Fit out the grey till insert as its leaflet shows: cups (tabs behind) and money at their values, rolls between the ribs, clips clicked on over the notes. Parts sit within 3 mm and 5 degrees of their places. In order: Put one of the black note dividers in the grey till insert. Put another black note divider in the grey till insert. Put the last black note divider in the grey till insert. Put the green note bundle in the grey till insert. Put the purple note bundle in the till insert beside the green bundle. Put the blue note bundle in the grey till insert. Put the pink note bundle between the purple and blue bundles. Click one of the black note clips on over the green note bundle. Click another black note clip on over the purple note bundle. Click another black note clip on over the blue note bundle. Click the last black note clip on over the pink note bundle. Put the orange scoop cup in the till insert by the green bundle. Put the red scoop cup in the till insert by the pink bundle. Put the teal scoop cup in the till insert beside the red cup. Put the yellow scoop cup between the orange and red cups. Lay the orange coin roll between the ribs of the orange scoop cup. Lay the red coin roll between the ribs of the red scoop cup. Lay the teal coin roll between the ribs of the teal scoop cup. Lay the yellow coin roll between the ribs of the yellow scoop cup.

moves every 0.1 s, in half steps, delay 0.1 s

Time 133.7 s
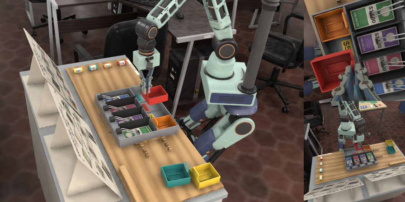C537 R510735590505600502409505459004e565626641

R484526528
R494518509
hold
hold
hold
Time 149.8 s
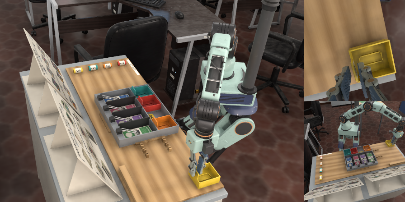C537 R558755493500600500592500540018e579660574

hold
hold
R500500500500500500482
hold
hold
hold
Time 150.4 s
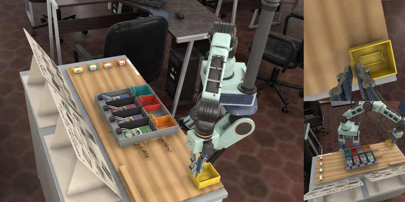C537 R558755493500600499592501540006e579659575

hold
hold
hold
hold
R500482500
R500458500
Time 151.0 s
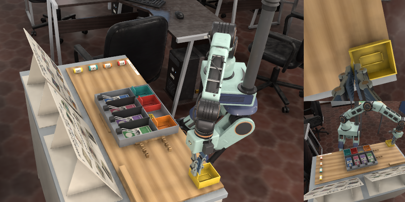C537 R558755493499600499592501540004e579659575

R498428504
R494412515
R477424545503500499500
R462452573
R450478590502500496500
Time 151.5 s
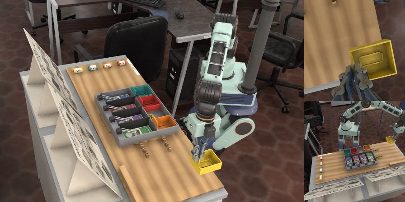C537 R556738498499600500591501540004e579651581

R451492594
R450498596
R452498597503500497500
R451498594
R448498596
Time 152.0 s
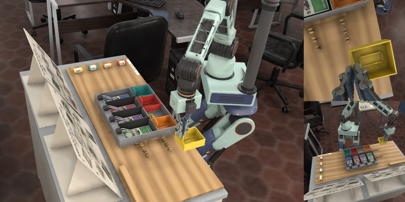C537 R543735524502600500591498540004e576637599

R450496596503500499500
R451498594503500497500
R448500596
R449498598
R450496596503500499500
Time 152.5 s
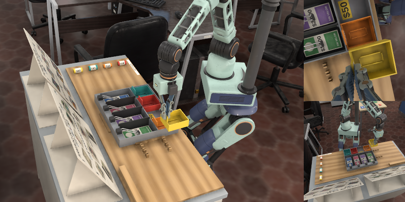C537 R529735550504600501591496541004e575629613

R451498594503500497500
R449504594
R454510587
R469520561
R485526531
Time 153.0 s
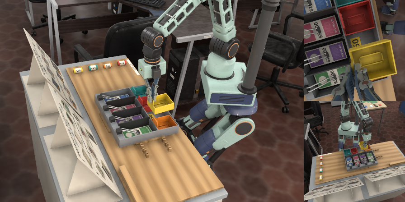C537 R516735576505600502591494541004e573626623

R493520512503500499500
hold
hold
hold
R502518501
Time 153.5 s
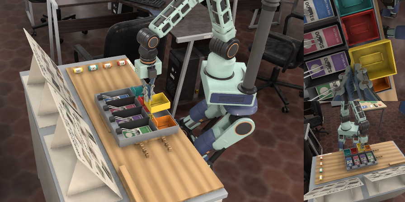C537 R514739580506600503591493541004e571627623

R502534501501500498500
R500532500
R500522500
R498510499
R496506498
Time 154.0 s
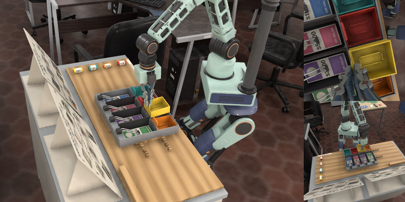C537 R514745580507600503591492540004e569629621

R496508498499500502500
R500512500
R504520502498500506500
R504528502497500507500
R504528502497500507500
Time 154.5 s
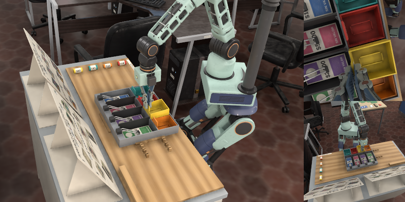C537 R514749580505600502591495541004e568629621

R504524502498500506500
R502516501
R502510501
R500506500
hold
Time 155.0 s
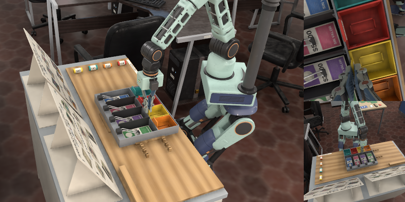C537 R514754581500600501591499541004e569629620

hold
R500500500
hold
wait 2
R500500500500500500510
R500500500500500500509
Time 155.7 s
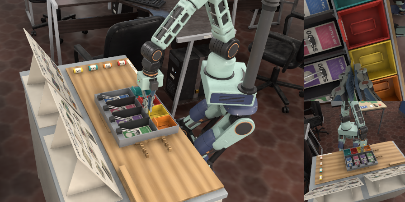C537 R514754581500600501591499541004e568629620

hold
hold
R500496500
R500484500
R497466507500496500500
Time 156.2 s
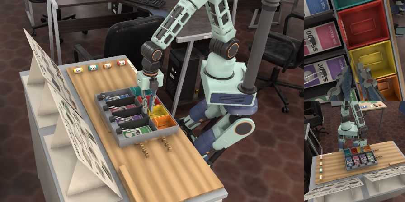C537 R514754581500600501591499541015e569629620

R488446523500490500500
R477444547500480500518
R461466575500468500500
R452488593500462500500
R449500598500460500500
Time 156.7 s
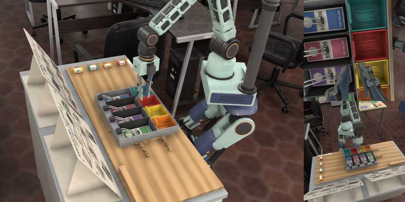C537 R508743593500600500582500557027e572625628

R452500597500458500500
R452500597502458501500
R450500596502458501500
R449502598500458500500
R449504598500458500500
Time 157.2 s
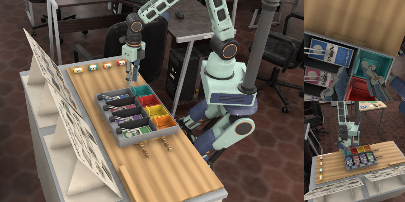C537 R494743620500600500553500585033e567626636

R450506596502458501500
R449512598501456503500
R450518596501458503500
R451520599502458501500
R452522593500458500500
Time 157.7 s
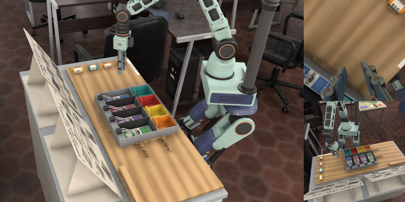C537 R481746647500600500517500599033e557630645

R450522596499458502500
R452522597501458503500
R453522595501460503500
R451522594501460503500
R456520586502464501500
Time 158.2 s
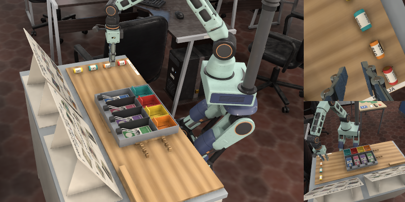C537 R468752673500600500477500597033e545639658

R468514563502472501500
R481508536499484502500
R491504516501494503500
hold
hold
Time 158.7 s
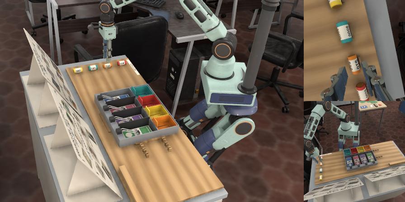C537 R462755686500600500460500592033e538647666

R500498500500500500500
hold
hold
R500516500
R502534501500498500500
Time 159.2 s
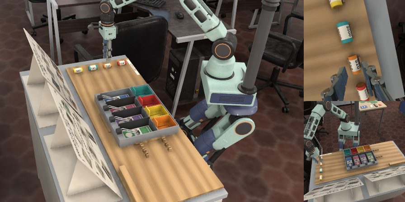C537 R462755685500600500460500592033e538647666

R502546501
R502544501
R500530500
R500512500
R500502500
